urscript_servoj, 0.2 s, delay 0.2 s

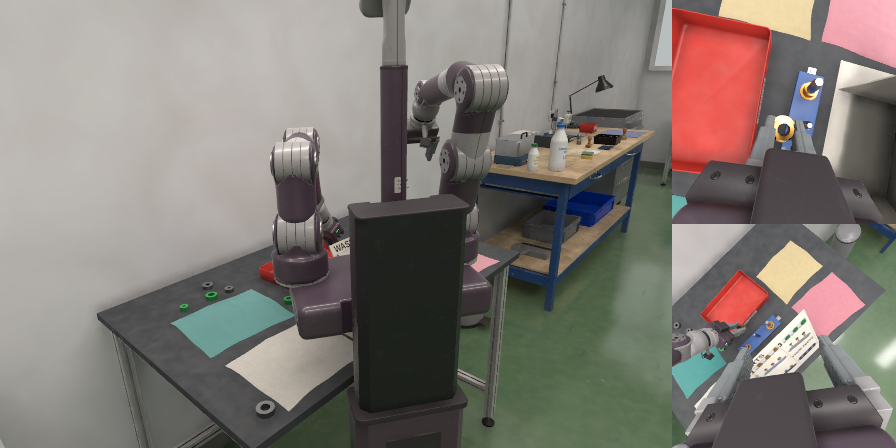R joints 0 -19 -12 134 1 44 -1, 350 -190 468, 54 0 -84, 0 -100 -1, 94. L joints -13 6 68 72 69 19 -102, 482 20 146, 33 -39 -86, -78 -63 -1, 26. Torso joints 806. Base. Camera -941 287 761, 92 -17 -34, -20 -98 -4
servoj([0.0084, -0.3279, -0.2085, 2.3341, 0.0120, 0.7761, -0.0118]) # right
rq_move(0) # right
servoj([-0.2287, 0.1081, 1.1947, 1.2643, 1.2081, 0.3366, -1.7784]) # left
rq_move(185) # left
set_torso([0.806])
set_base([0.000, 0.000, 0.0000])

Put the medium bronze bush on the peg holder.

servoj([0.0071, -0.3280, -0.2085, 2.3344, 0.0110, 0.7752, -0.0102]) # right
servoj([-0.3222, 0.0718, 1.2824, 1.2277, 1.2338, 0.3697, -1.8632]) # left
rq_move(199) # left
set_base([0.000, 0.000, -0.0003])
